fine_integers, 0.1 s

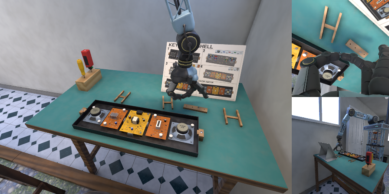R 666 -275 83, 2 -1 -100, 66 -75 2, 1, tips 0 -14 158, 30 116 164, 0 11 160, -30 115 164. Base. Camera 87 -413 523, 69 41 -60, 48 -88 -4
66556,-27530,8254,29176,11105,163,138,0,-1406,15759,3034,11564,16406,0,1062,16044,-3034,11541,16397,0,0,0

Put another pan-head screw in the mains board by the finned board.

62389,-24743,9734,28467,12844,178,7,0,-1333,15694,3034,11638,16376,0,835,15912,-3034,11530,16393,1,0,-2
